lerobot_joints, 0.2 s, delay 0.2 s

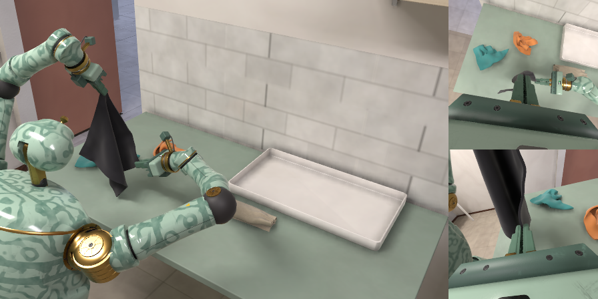R joints 133 40 -110 103 -19 43 93, 549 2 160, -8 93 -35, 100 9 -1, 3. L joints 165 23 -81 84 -127 137 13, 511 102 409, 57 1 -82, 1 -100 -1, 3. Torso joints 111. Base. Camera -374 -944 972, 72 48 -50, 56 -83 2
{"right_j1.pos": 133.4, "right_j2.pos": 40.1, "right_j3.pos": -109.7, "right_j4.pos": 103.0, "right_j5.pos": -19.4, "right_j6.pos": 42.9, "right_j7.pos": 93.2, "right_grip.pos": 2, "left_j1.pos": 164.6, "left_j2.pos": 22.8, "left_j3.pos": -81.2, "left_j4.pos": 84.4, "left_j5.pos": -126.8, "left_j6.pos": 137.5, "left_j7.pos": 13.3, "left_grip.pos": 2, "t1.pos": 110.6, "forward.pos": 0.0, "left.pos": 0.0, "turn_left.pos": 0.0}

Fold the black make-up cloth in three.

{"right_j1.pos": 142.3, "right_j2.pos": 40.1, "right_j3.pos": -115.0, "right_j4.pos": 100.2, "right_j5.pos": -25.2, "right_j6.pos": 51.9, "right_j7.pos": 97.1, "right_grip.pos": 3, "left_j1.pos": 159.0, "left_j2.pos": 28.2, "left_j3.pos": -75.8, "left_j4.pos": 87.8, "left_j5.pos": -122.1, "left_j6.pos": 130.5, "left_j7.pos": 4.7, "left_grip.pos": 3, "t1.pos": 110.6, "forward.pos": 0.0, "left.pos": 0.0, "turn_left.pos": 0.0}
